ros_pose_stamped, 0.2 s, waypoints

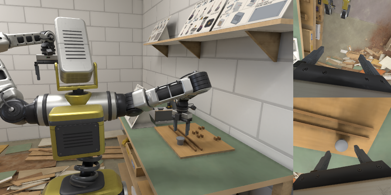R 188 -540 936, 0 0 -100, -90 -43 0, 74. L 374 153 1246, 0 0 -100, 0 100 0, 110. Base. Camera -750 -50 1371, 93 -28 -22, -28 -96 1
right_pose: {position: {x: 0.1876, y: -0.5400, z: 0.9360}, orientation: {x: -0.845, y: 0.534, z: 0.000, w: 0.002}}
right_gripper: {position: 0.0736}
left_pose: {position: {x: 0.3735, y: 0.1532, z: 1.2459}, orientation: {x: -0.001, y: 1.000, z: -0.001, w: 0.000}}
left_gripper: {position: 0.1100}
base: {forward: 0.0000, left: 0.0000, turn_left: 0.000}

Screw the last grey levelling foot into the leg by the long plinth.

right_pose: {position: {x: 0.1887, y: -0.5403, z: 0.9299}, orientation: {x: -0.847, y: 0.532, z: -0.002, w: 0.000}}
left_pose: {position: {x: 0.3734, y: 0.1531, z: 1.2459}, orientation: {x: -0.001, y: 1.000, z: -0.001, w: 0.000}}
base: {forward: 0.0002, left: 0.0000, turn_left: 0.000}
